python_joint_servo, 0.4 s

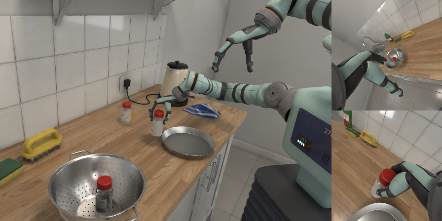R joints 26 70 -6 121 80 -100 111, 490 -355 120, 20 28 -94, 81 -58 0, 36, tips 12 14 105, 18 63 105, 3 63 105. L joints 146 39 -83 86 141 -111 114, 402 -50 428, 0 0 -100, -100 0 0, 81, tips 13 10 103, 18 -89 104, 3 -89 105. Torso joints 267. Camera 750 523 583, -28 -86 -42, -96 25 13
right.servo_j([0.449, 1.223, -0.113, 2.117, 1.388, -1.751, 1.933])
right.gripper.move(0.036)
right.move_thumb(0.012, 0.014, 0.105)
right.move_index(0.018, 0.063, 0.105)
right.move_middle(0.003, 0.063, 0.105)
left.servo_j([2.542, 0.678, -1.444, 1.493, 2.461, -1.929, 1.989])
left.gripper.move(0.081)
left.move_thumb(0.013, 0.010, 0.103)
left.move_index(0.018, -0.089, 0.104)
left.move_middle(0.003, -0.089, 0.105)
torso.move(0.267)

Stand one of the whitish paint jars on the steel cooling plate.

right.servo_j([0.167, 1.247, 0.142, 2.264, 1.514, -1.576, 1.586])
right.gripper.move(0.022)
right.move_thumb(0.014, 0.031, 0.101)
right.move_index(0.017, 0.051, 0.103)
right.move_middle(0.003, 0.058, 0.104)
left.servo_j([2.536, 0.679, -1.445, 1.499, 2.455, -1.924, 1.990])
torso.move(0.269)
